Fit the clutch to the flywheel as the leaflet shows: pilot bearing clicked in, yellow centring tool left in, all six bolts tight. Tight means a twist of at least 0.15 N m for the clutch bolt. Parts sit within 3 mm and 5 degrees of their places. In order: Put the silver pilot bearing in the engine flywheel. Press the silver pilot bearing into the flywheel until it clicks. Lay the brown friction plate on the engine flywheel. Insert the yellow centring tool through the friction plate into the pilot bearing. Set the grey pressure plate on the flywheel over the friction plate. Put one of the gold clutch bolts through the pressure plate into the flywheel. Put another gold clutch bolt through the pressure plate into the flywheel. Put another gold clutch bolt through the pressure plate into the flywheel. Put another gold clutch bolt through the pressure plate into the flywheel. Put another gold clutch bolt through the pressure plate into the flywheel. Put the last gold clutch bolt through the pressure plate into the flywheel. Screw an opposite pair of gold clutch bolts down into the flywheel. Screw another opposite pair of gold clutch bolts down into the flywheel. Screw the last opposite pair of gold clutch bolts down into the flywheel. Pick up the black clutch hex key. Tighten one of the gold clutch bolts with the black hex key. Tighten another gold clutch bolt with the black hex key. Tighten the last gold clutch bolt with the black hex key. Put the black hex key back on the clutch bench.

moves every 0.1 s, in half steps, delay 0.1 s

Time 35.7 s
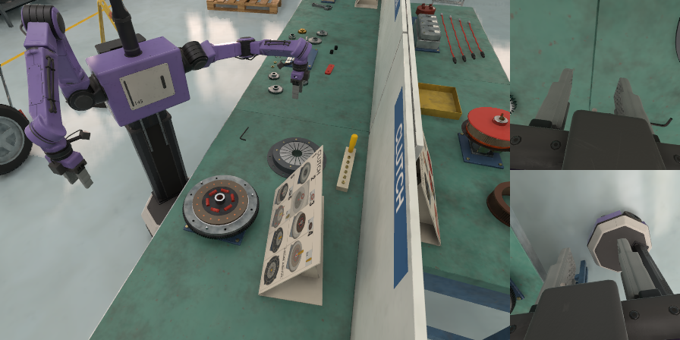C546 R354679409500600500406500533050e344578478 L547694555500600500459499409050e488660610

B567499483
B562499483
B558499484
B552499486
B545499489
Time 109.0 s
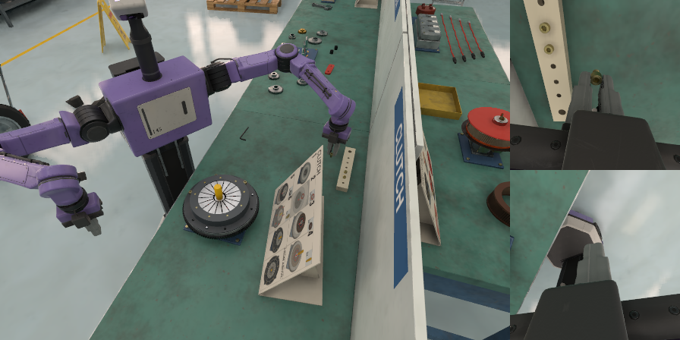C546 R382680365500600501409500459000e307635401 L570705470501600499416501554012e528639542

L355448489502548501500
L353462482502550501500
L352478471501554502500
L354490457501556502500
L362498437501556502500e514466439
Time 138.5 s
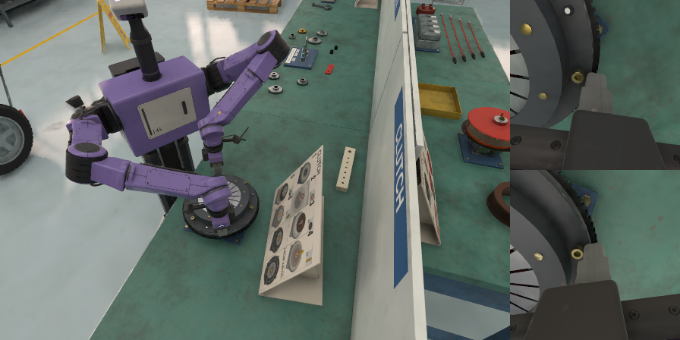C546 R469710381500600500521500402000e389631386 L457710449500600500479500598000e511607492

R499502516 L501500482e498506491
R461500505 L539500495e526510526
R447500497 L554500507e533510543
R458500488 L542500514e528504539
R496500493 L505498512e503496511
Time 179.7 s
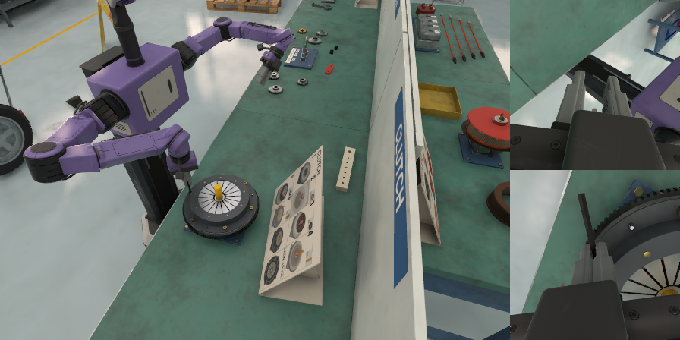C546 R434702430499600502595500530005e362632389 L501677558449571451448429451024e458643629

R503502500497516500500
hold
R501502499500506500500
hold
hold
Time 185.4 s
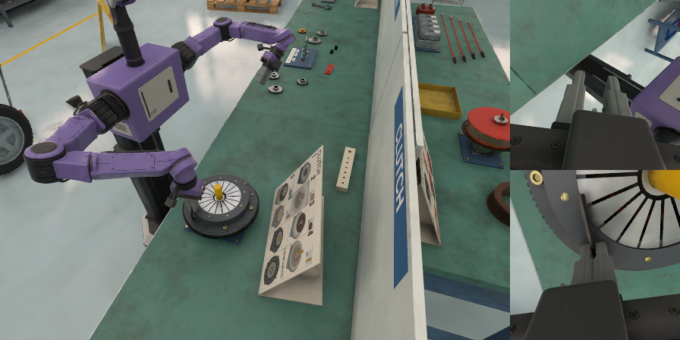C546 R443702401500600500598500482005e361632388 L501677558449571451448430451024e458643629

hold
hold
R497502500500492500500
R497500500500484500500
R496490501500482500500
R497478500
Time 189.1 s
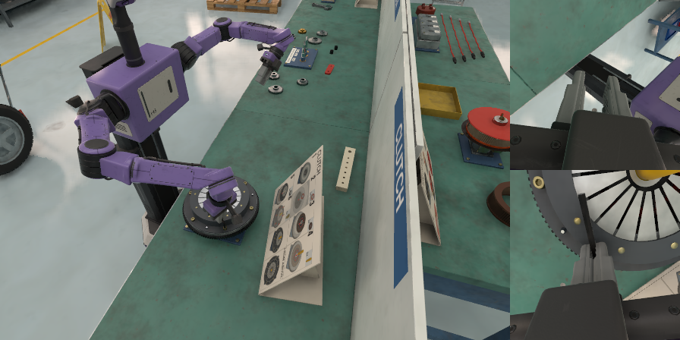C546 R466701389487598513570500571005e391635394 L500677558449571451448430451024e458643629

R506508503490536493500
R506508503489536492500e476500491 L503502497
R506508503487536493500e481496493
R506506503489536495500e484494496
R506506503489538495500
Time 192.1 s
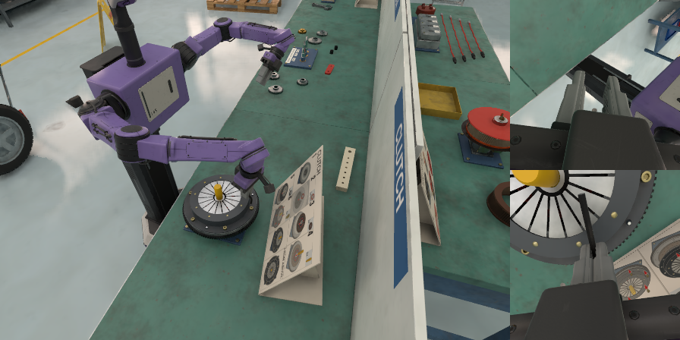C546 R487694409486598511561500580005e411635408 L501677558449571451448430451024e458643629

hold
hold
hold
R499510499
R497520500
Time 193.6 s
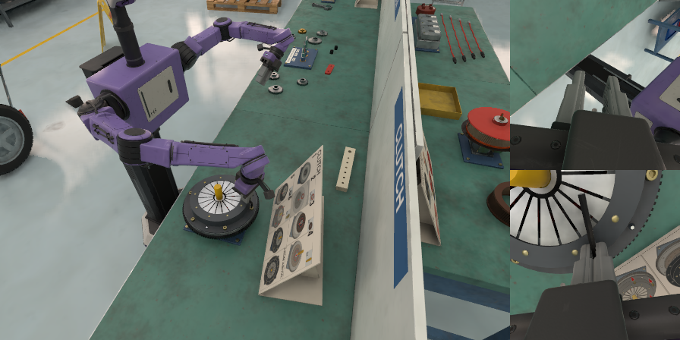C546 R487701409486598511563500577005e412638408 L501677558449571451448430451024e458643629

R507506501497534497500
R507506501493536496500
R506508503489536492500
R506506503489536492500e478488485
R504506501489536492500
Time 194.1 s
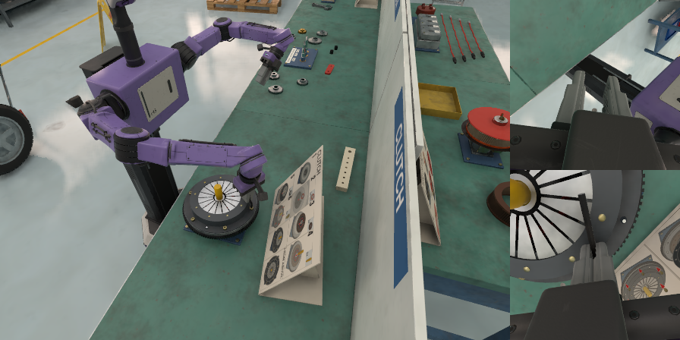C546 R488702410493599509581500558005e409635407 L500677558449571451448429451024e458643629

R506506503490536493500
R506506503487538493500
R504506504486538495500
R506506503487538496500
R506506503491534497500
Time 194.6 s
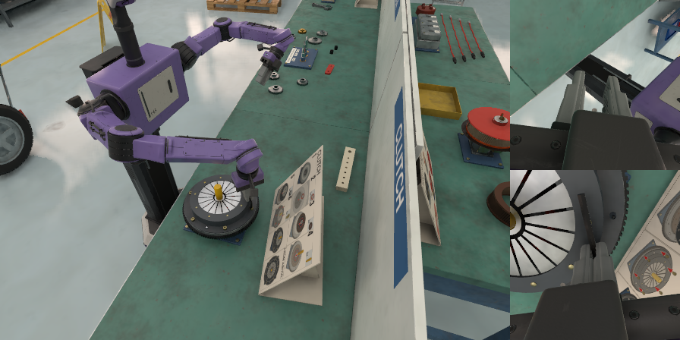C546 R489702411499600502592500539005e408632406 L501677558449571451448429451024e458643629

R504504501496524499500
hold
hold
hold
R499504499500494500500
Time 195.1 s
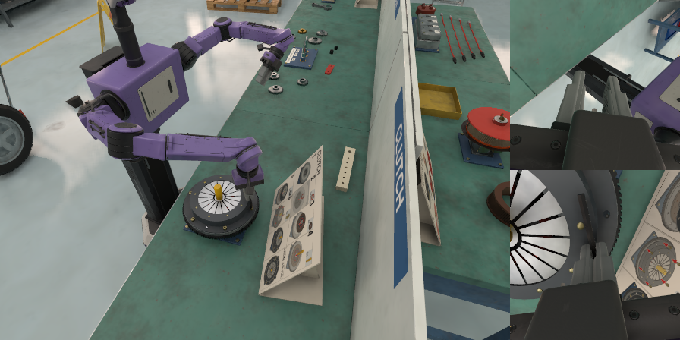C546 R490702412500600500596500528005e408631406 L501677558449571451448430451024e458643629

R496502499500484500500
R494492497500484500500
R497480497
R497468500501494501500
R497460506501494501500e497490500
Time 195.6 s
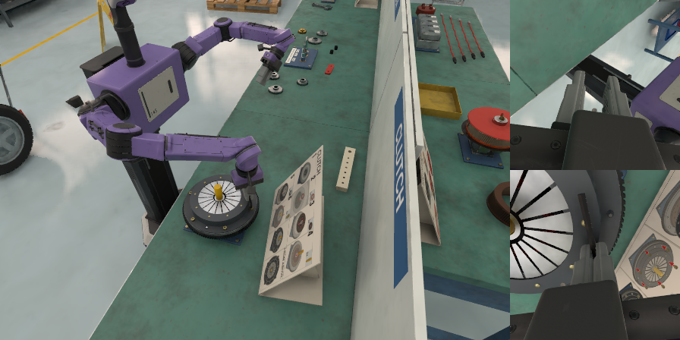C546 R489700411500600500594500535005e407630406 L501677557449571451448429451024e458643629

R493458527503486503500
R488458547507474504500
R479470574513458507500
R473482594516444510500
R471496602517440511500
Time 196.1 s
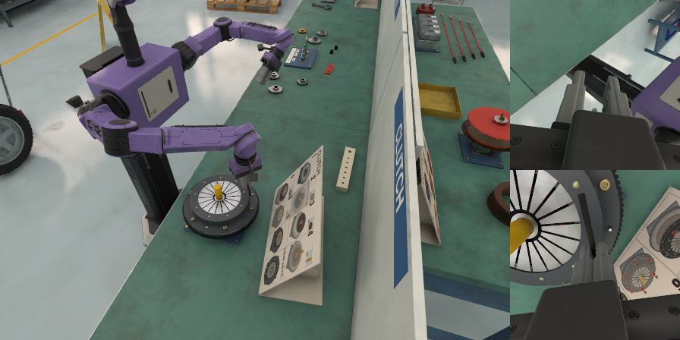C546 R487693420497600504586500551005e406627406 L501677557449571451448429451024e458643629

R472502598516442512500
R476506577513454512500
R483508553509468508500e513514507
R491508527
hold
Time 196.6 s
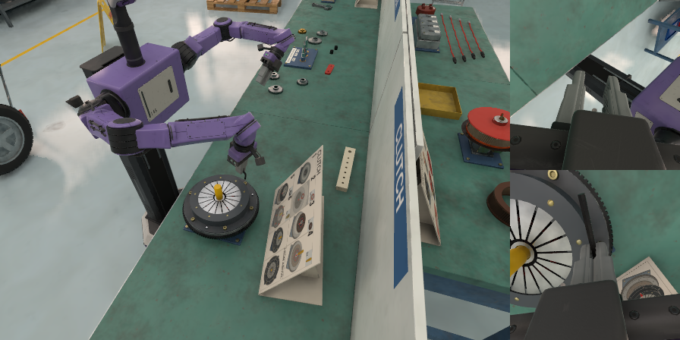C546 R481694437487599510563501577005e409628408 L501677558449571451448429451024e458643629

hold
hold
hold
R500510500
R499522501500498500500
R499532501
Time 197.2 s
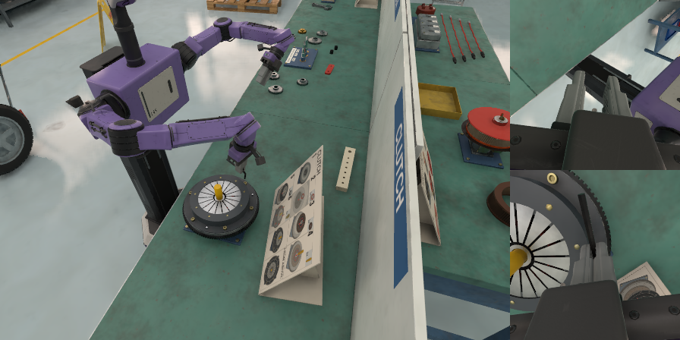C546 R481695438486598511562500578005e409629408 L501677558449571451448429451024e458643629

R499536501
R500532500
R500522500
R501512499
R501504499500502500500
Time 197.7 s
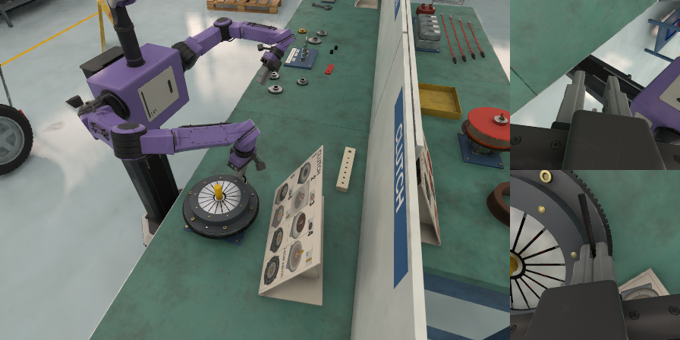C546 R481701438486598511562500579005e410632408 L501677558449571451448430451024e458643629

R503504497500506500500
R506504497501512501500
R507504498500522500500
R507504498499530499500
R506506500496534496500
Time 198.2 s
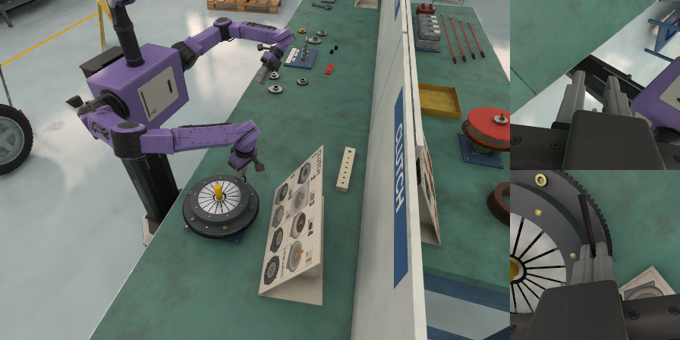C546 R482701438486598512568500573005e410632408 L500677558449571451448430451024e458643629

R506508500494536494500
R506508503490536493500
R506508503489536492500e494488497
R506506503487536493500e494486500
R506504503489536495500
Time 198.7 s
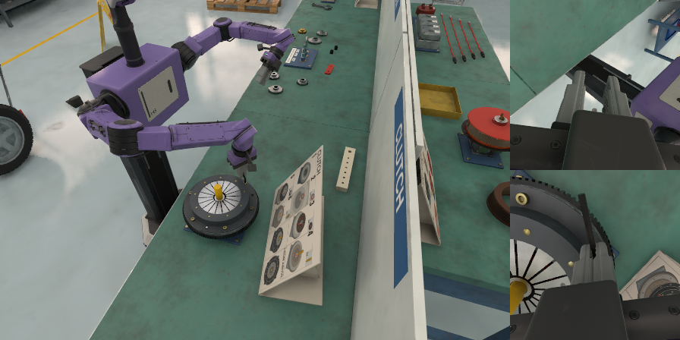C546 R482702439494599509584500554005e408629408 L501677558449571451448430451024e458643629

R506504503489538495500
R506506503489538495500
R506504503489538495500
R504504501491534497500
R503504500496524499500
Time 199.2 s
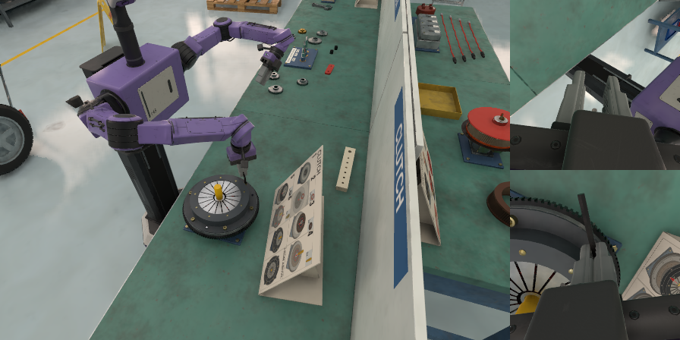C546 R484702441500600501595500530005e409625410 L501677558449571451448430451024e458643629

R503502500497514500500
hold
hold
hold
R499502499500494500500
R497500497500484500500
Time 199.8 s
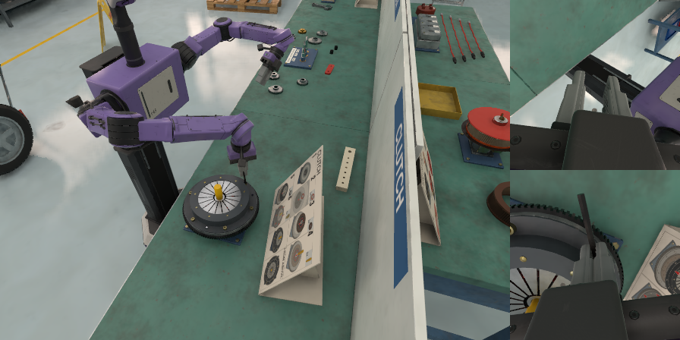C546 R484702441500600500597500525005e409624410 L501677558449571451448430451024e458643629

R496490499500484500500
R496478499
R496466499500494500500e493492496
R490460502501494501500
R470458508506482503500
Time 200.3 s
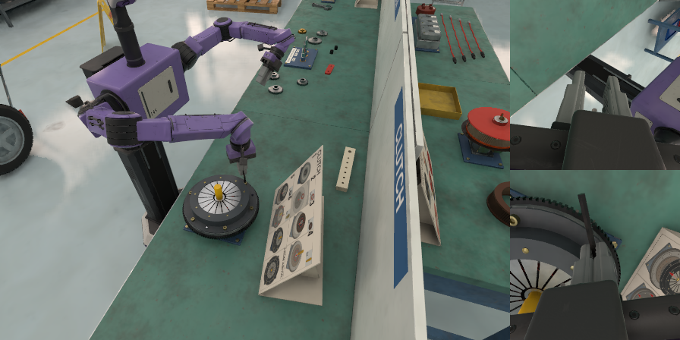C546 R483700440500600500594500533005e408623410 L501677557449571451448429451024e458643629

R446460512510468504500
R415472519513450507500
R393482522516438510500
R382494525516432512500e437518453
R386502523514434514500
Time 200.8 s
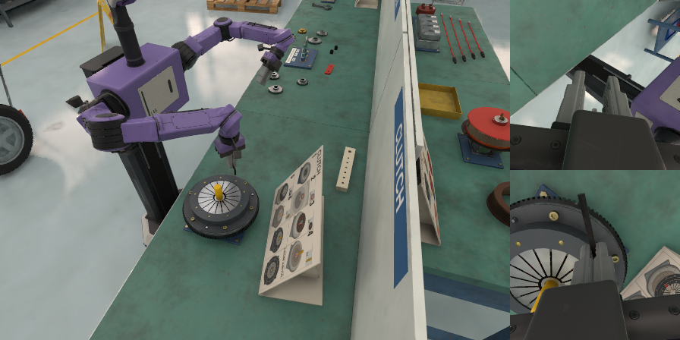C546 R471693443496600506583500555005e399621403 L501677558449571451448429451024e458643629

R411508520512448511500
R439510514507464510500
R468508508504480507500
hold
hold
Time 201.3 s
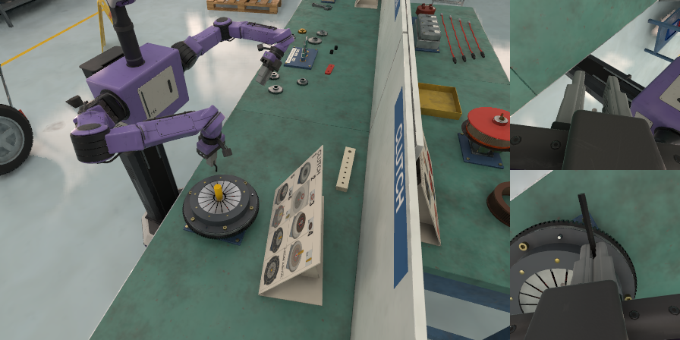C546 R454694446486599510559500581005e391624397 L501677558449571451448429451024e458643629

hold
hold
R499510501
R499522501
R497534503
R497536500501500499500
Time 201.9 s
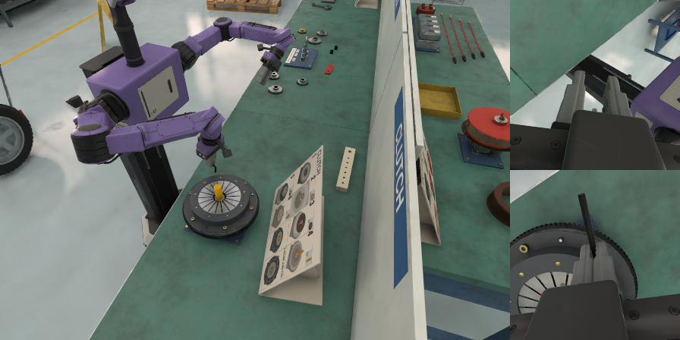C546 R453695446485598510558500581005e391625397 L501677558449571451448430451024e458643629

R497532500
R499522499
R501512499
hold
R503504497499506501500
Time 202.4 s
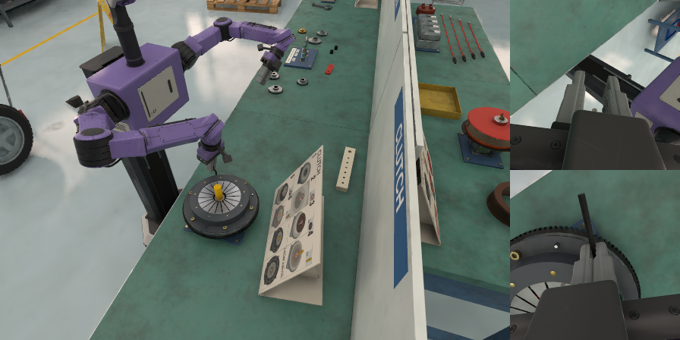C546 R453701447486598511558499581005e392627397 L501677558449571451448430451024e458643629

R506504497499512501500
R507506498500522500500
R507506498500530500500
R506506500497534497500
R504508501494536494500e493496499
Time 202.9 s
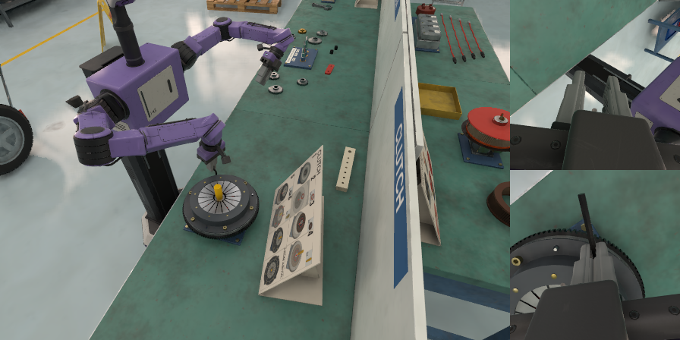C546 R453701447487598512566500575005e392627397 L500677558449571451448430451024e458643629

R506508503490536493500e494492500
R504508504489536492500e497490503
R506508503487536493500
R506506503487536493500
R506506503487538493500
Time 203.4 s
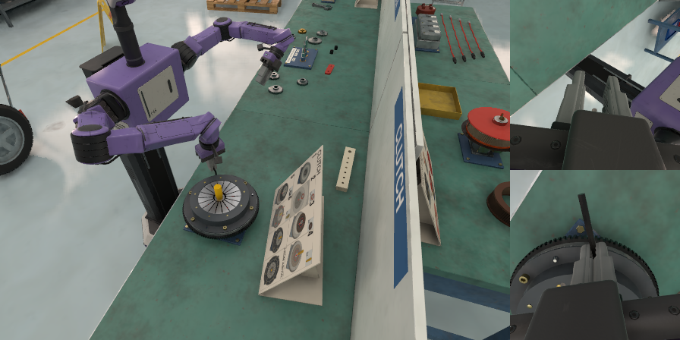C546 R454702448495600508584500554005e391624398 L501677558449571451448430451024e458643629

R506506503489538495500
R506504503490536496500
R504504501491534497500
R503504500496524499500
R501502499497516500500
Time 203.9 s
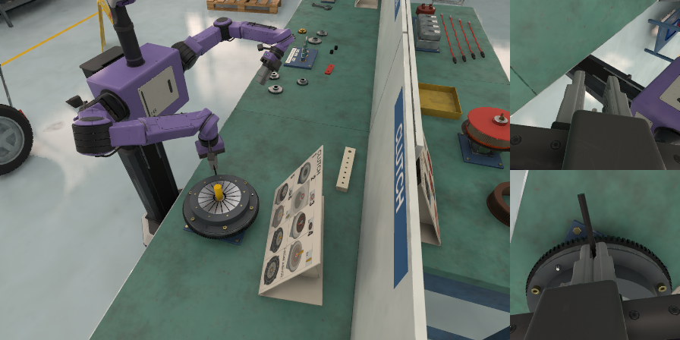C546 R455702450500600502594500535005e393620400 L501677558449571451448430451024e458643629

hold
hold
R499502499
hold
R499502499500498500500 L497498489
R497502497500488500500 L492496473
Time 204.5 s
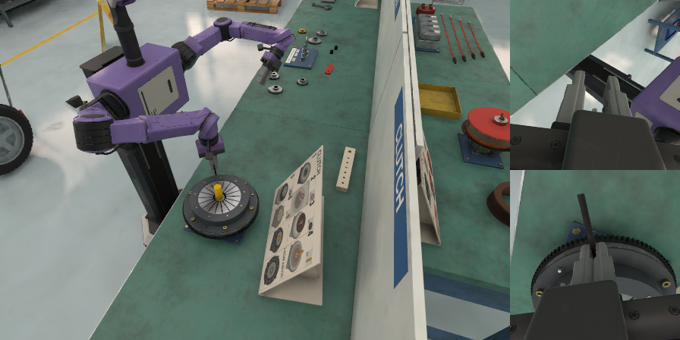C546 R455702450500600500596500530005e393619401 L501677558449571451448429451024e458643629

R494496497500482500500e494510492 L485494444
R494484497 L477490408
R499470496 L468486378
R500460494501496499500 L462484358e544446448
R507446481505494491500 L460482351e548442435
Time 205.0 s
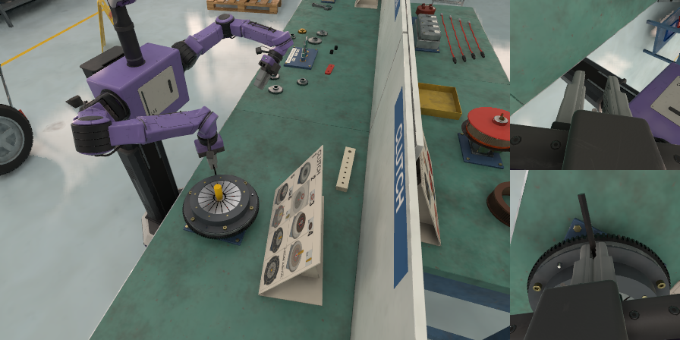C546 R455701449500600500593500537005e392619400 L498676544449571452448430451024e462637625

R515430462509488479500 L460484348
R524418434516482466500 L459482347
R534416410523476453500 L457482345
R536426393530472446500 L456482344
R539442385536468440500 L459484344e539460390
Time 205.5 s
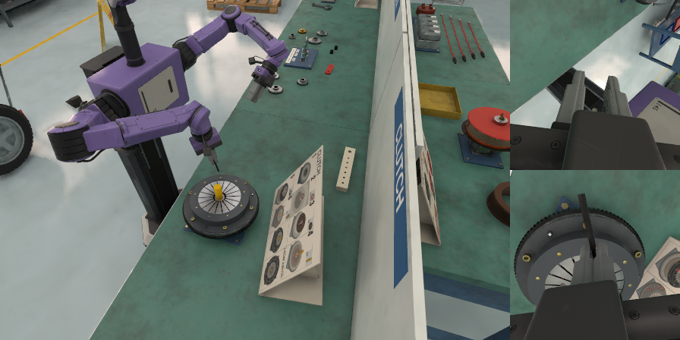C546 R459686440516598510587481545005e377622394 L490672513449571452448430451024e472624609

R540462383537468441500 L460484345
R537480386539470443500 L462484347
R531496405533476451500 L460482348
R520506430523482464500 L459482347
R512508459514490477500 L458480345
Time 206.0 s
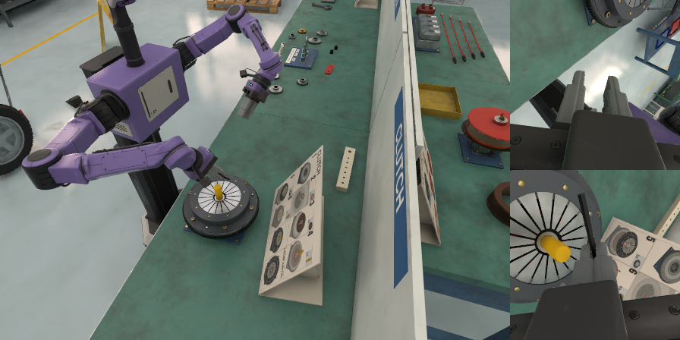C546 R467678417546578542560438550005e358638387 L483669481449571452448430451024e480616584

L459482347e496498366
L460482348e489508364
R500500500 L460482348
L458490357
L455502371
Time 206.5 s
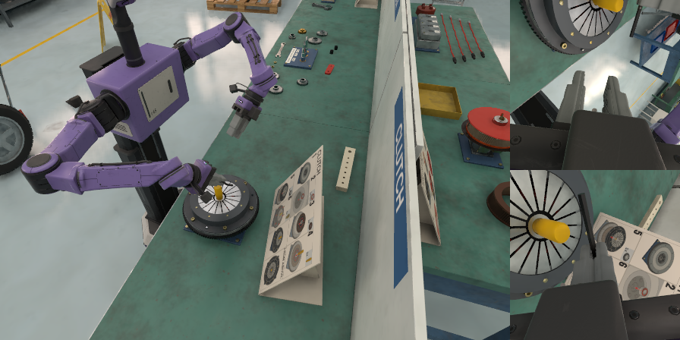C546 R469679412552570549551429548005e356641387 L475665448449571452448430451024e479615554

L456516396
L458532423
L465538450
L473534468
L483522483
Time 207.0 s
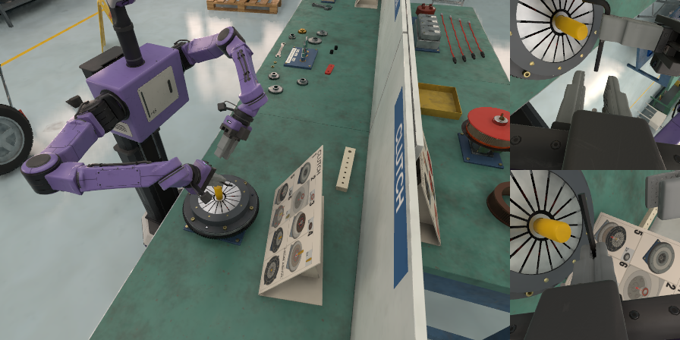C546 R468679412552570549551429548005e356641387 L466669427449571452448430451024e473620534

L490512490
L497504497
hold
hold
hold
hold
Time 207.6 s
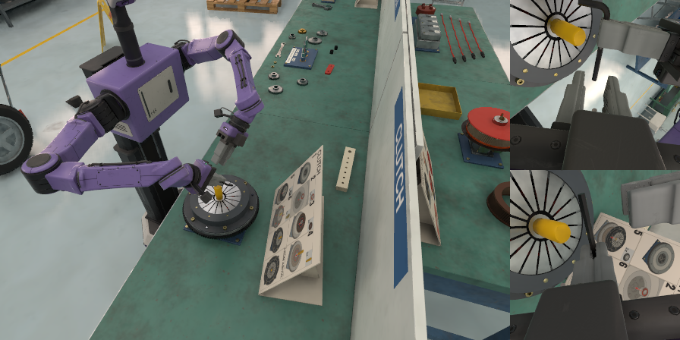C546 R468679412552570549551429548005e356641387 L464672425449571451448430451024e473621533

L493506496
R500500500500498500500 L487516490
L477528481
R501500501 L473534476
L474532478500500503500
L481524485
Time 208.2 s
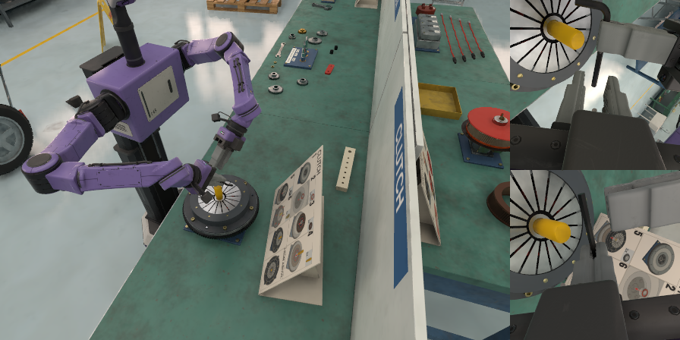C546 R468679412551571549551429549005e356641387 L461676422449571451448430451024e472623530

L490512493
hold
hold
R500498500
hold
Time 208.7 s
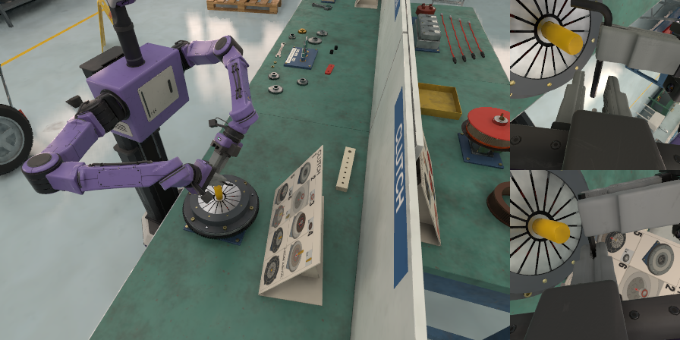C546 R469679412551570549551429549005e357641387 L459679420448570451449429451024e471625528

L500500500
L500500500500500500476
hold
hold
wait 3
R499500501499500501519
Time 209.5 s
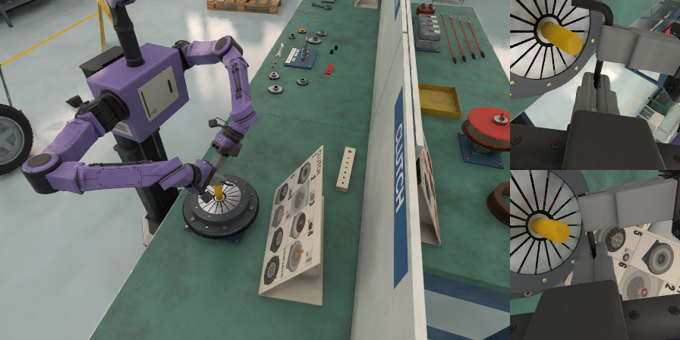C546 R469679412551571549551429549005e357641387 L459679420448570451449429451005e471625528

hold
hold
R500500500
R497496497
R491488492
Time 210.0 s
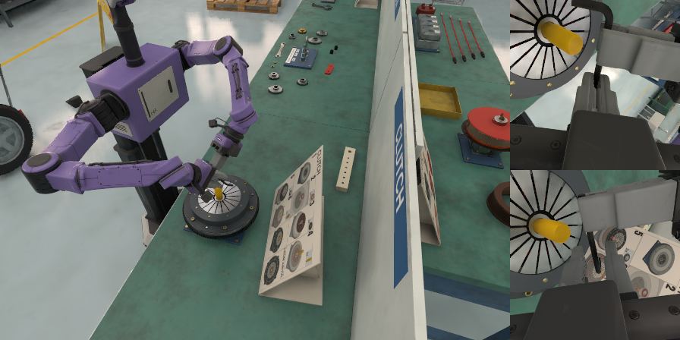C546 R469679412551571549551430549024e357641387 L459679420448570451449429451005e471625528

R476476482499500501500
R454468473495500509500
R427472466485500519500 L500502511500502497500
R400488462472498532500 L503506528503506494500
R379504461460498545500 L510514559507516490500
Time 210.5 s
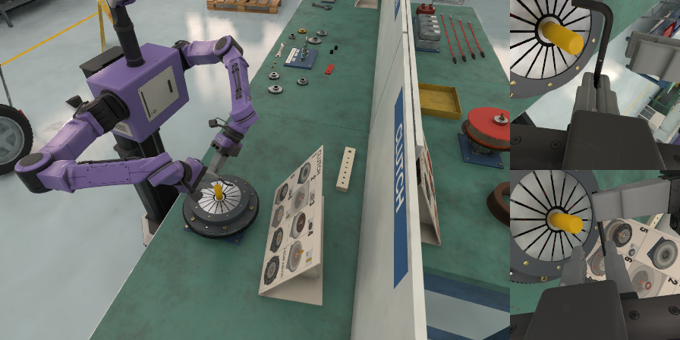C546 R458674406545578543557438554024e350640388 L459679421449571452448430452005e471624529

R364516463451498553500 L519522596511526486500
R358522463447500558500 L525532627514536483500e531480563
R359522462447500558500 L531540647515542478500e532480573
R378518466454500550500 L531548652515544476500
R405512472464498540500 L533554654514544474500
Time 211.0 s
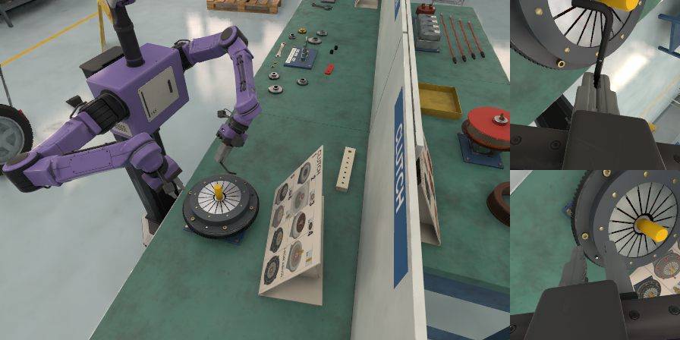C546 R430678398512599511571484568024e341642390 L464686446450581470429442461005e477620542

R437506481476498527500 L533558654514544474500
R467504491 L533558654512544473500
R487502496493500507500 L534558652509544473500e514484580
L535560651508544472500e513488585
L535560651507544473500
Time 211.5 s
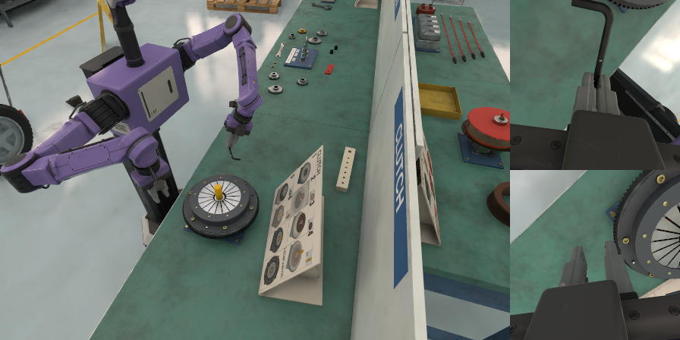C546 R422679395500600500572500569024e340643390 L469697475459591489412458480005e479616556

L537558649505544472500
R499500501 L537558649502544472500
L535558648501544470500e496502602
L535558648499544472500e494512610
L537556646497544472500e487520620
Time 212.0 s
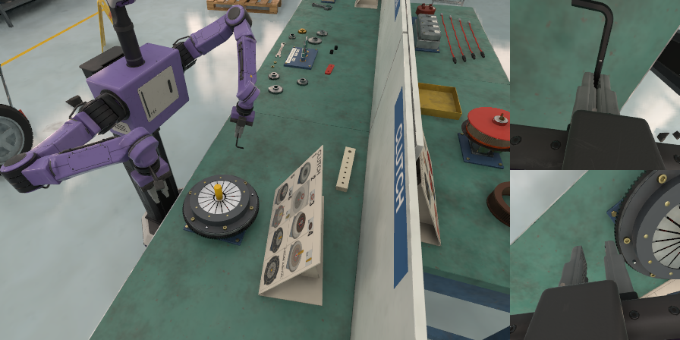C546 R422679395500600500572500569024e340643390 L476710506477597501403477509005e480614576

L535554642495544473500e478528626
L535554637494542475500e470540632
L528548618494536477500e466546622
L520536589495528482500e466544598
L512522556497518489500e474532564
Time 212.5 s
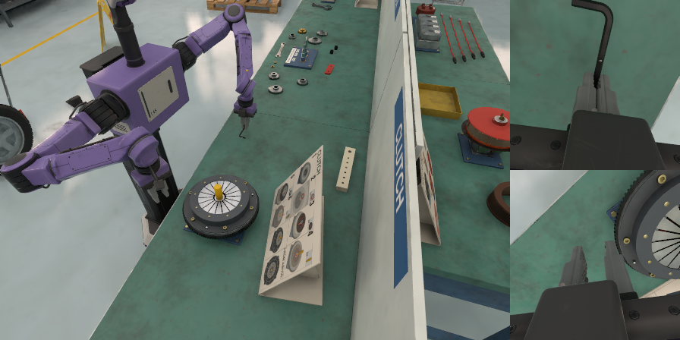C546 R422679395500600500572500569024e340643390 L483721534496600500407496537005e475621602

L506512528498510493500
hold
hold
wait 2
L500506500
L500516500
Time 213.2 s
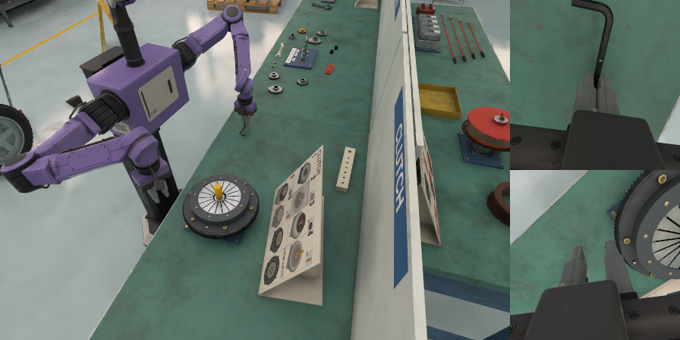C546 R422679395500600500572500569024e340643390 L484723539500600500410500543005e471625611

L500526500
L501532499500502500500
L500528500
L500520500
L500510500500500500500
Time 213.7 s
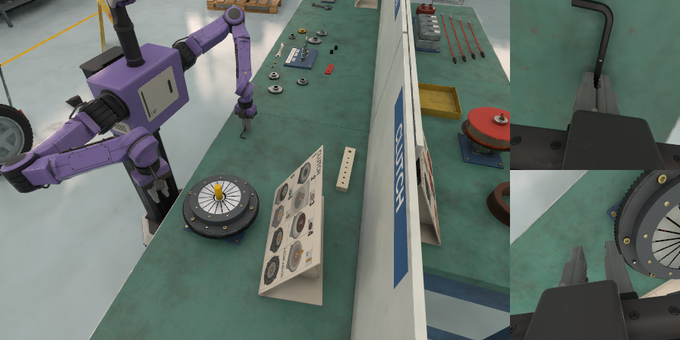C546 R422679395500600500572500569024e340643390 L484728539500600500410500544005e474626608

hold
hold
hold
L500500500500500500519
hold
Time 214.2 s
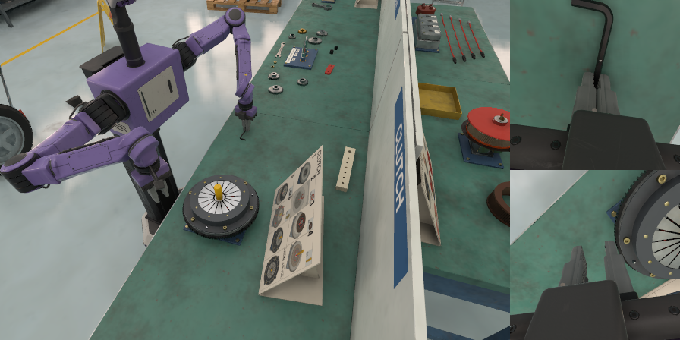C546 R422679395500600500572500569024e340643390 L484729539500600500410500543006e474627608

hold
hold
L500494500
L500488500
L500470500
L499444501e479488522
